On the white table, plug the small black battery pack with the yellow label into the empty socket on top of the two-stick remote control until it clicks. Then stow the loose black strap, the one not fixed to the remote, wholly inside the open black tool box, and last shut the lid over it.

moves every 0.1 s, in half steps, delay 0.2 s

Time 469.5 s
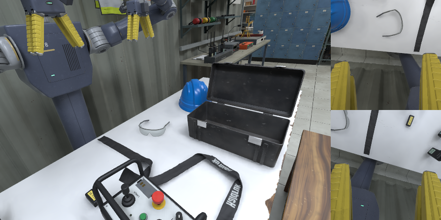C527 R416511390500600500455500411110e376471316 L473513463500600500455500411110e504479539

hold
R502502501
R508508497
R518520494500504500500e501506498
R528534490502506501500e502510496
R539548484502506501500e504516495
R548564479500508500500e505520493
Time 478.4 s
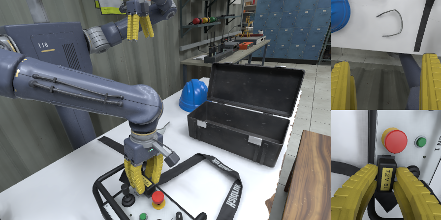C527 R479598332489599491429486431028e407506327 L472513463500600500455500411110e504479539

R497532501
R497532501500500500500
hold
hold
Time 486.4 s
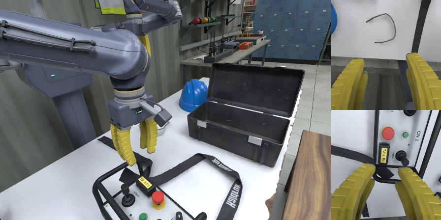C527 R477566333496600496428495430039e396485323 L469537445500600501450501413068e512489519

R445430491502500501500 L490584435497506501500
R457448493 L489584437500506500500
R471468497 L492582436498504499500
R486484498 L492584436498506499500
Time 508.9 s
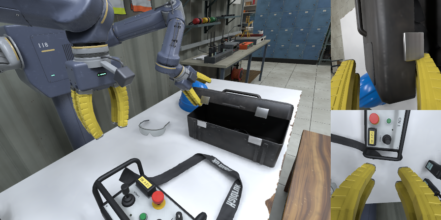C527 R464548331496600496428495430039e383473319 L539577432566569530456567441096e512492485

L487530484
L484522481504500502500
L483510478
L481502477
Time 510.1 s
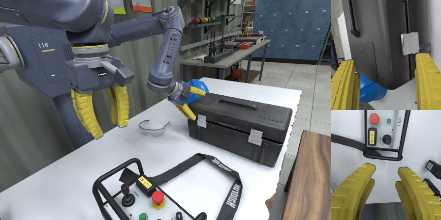C527 R464548331496600496428495430039e383473319 L531585423565568534455571445096e509496472

L502448501495500507460e504470532
L505448504491498511500
L508466506483496519500
L508488507479496524460e515500569
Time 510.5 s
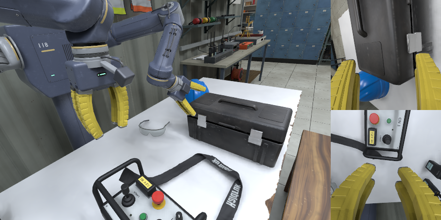C527 R464548331496600497428495430039e383473319 L531576423563571533453568444094e510490478

L510500508478496528460e512504570
L508500506478496528460
L508500506478496528460
L510502508478496528462
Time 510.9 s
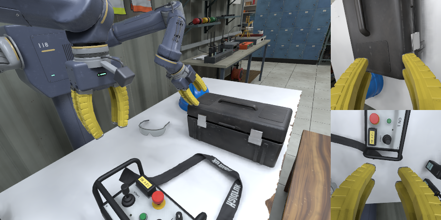C527 R464548331496600496428495430039e383473319 L533573424548585523444550434044e513491492

L510502508476496527500
L508502506477498525500
L507514505482498523500
L505528504487498516500
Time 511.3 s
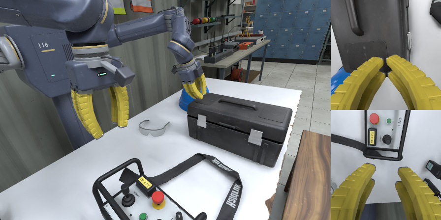C527 R464548331496600496428495430039e383473319 L535573426529595509439526425000e514497505

L502540501
L502542501
L500536500500500500500
L499528502
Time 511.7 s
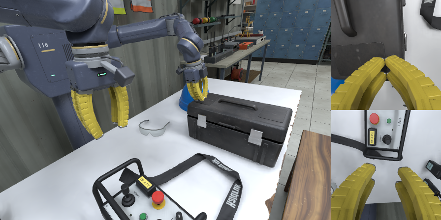C527 R464548331496600496428495430039e383473319 L536580426520598502437514423000e515504509

L499526502
L499532502500500500500
L499538502
L499542502
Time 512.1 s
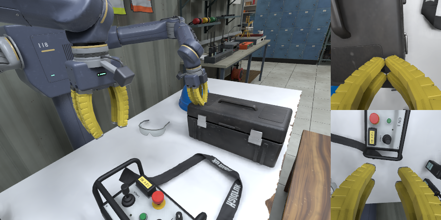C527 R464548331496600496428495430039e383473319 L536584426519598502437514423000e515506509

L500538504
L500530504
L500514504
L500496504
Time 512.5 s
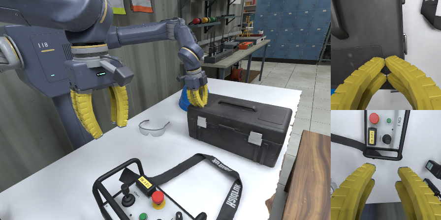C527 R464548331496600496428495430039e383473319 L536586426519598501437513423000e515507508

L502480505
L502468505
L500472500
hold
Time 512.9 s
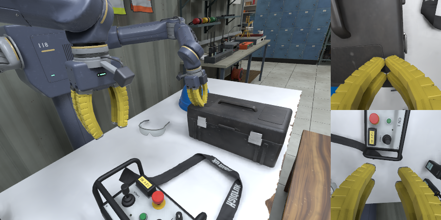C527 R464548331496600496428495430039e383473319 L536583427519598502437514423000e515504509

L500498500
R500500500
hold
hold
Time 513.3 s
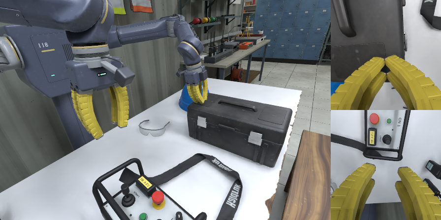C527 R464548331496600496428495430039e383473319 L536580427519598502437514423000e515503509

L500484500500500500540
L497466501500500500540
L491446505502500496540
L484436513503502493540
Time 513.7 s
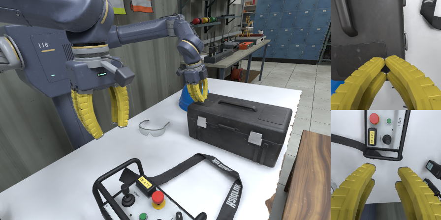C527 R464548331496600496428495430039e383473319 L536577427520598502437514423000e515501509

L473436524505502489540
L466446529506502485540
L468462526507500488540
L477478519506500492540
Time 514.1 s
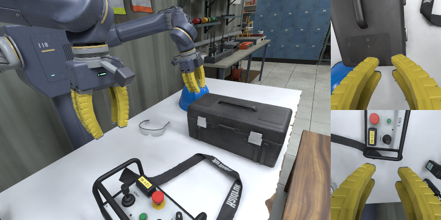C527 R464548331496600497428495430039e383473319 L531564431528596504438521425034e513492514

L489490511504500495540
L496498505501500498535
L500500500500500500500
L501500498
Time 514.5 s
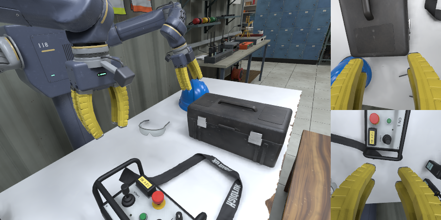C527 R464548331496600496428495430039e383473319 L528561434532594506439526425088e512488515

hold
hold
hold
hold
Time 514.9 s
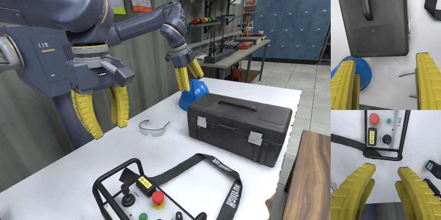C527 R464548331496600496428495430039e383473319 L528561434532595506439526425097e512488514

hold
hold
hold
hold
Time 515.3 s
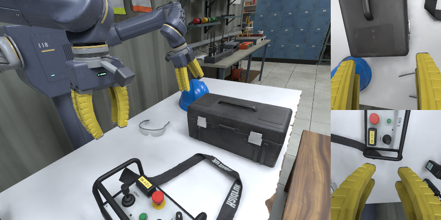C527 R464548331496600496428495430039e383473319 L528561434532595506439526425097e512488514

hold
hold
hold
hold
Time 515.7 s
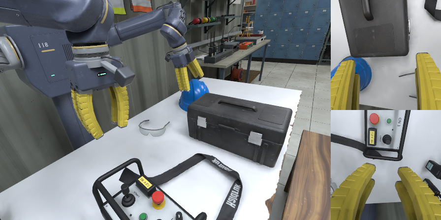C527 R464548331496600496428495430039e383473319 L528561434532595506439526425097e512488514

done
